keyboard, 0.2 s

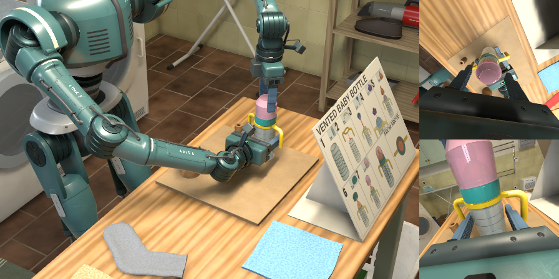R 152 992 1525, 57 7 82, 82 0 -57, 68. L 148 881 1517, -1 100 0, 18 0 -98, 72. Base. Camera 1951, 0 55 83, 100 0 0

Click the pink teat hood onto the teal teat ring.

R> a1 r1 s1 z5 L> a2 r42 w6
